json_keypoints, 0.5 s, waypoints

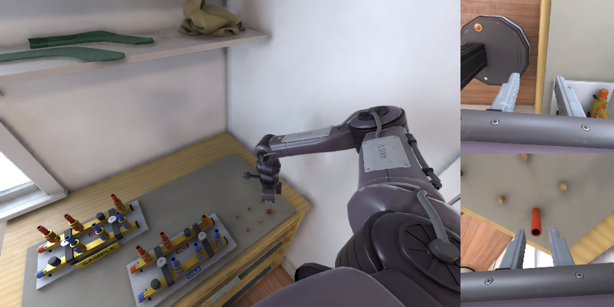R 397 -443 90, -13 -11 -98, 64 -77 0, 30. L 308 196 184, 0 0 -100, 100 -4 0, 46. Base. Camera 124 -49 765, 61 -43 -67, -57 -82 0
{"right": {"points": [412.9, -430.0, 208.0, 380.8, -423.9, 89.9, 412.9, -462.4, 89.8]}, "left": {"points": [307.5, 196.5, 303.9, 340.3, 194.9, 183.9, 274.8, 197.4, 183.9]}, "base": [0.0, 0.0, 0.000]}

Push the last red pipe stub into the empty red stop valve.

{"right": {"points": [411.7, -429.8, 175.9, 389.5, -435.8, 57.7, 402.4, -451.2, 57.7]}, "left": {"points": [307.5, 196.7, 303.8, 340.2, 195.0, 183.8, 274.7, 197.5, 183.8]}}
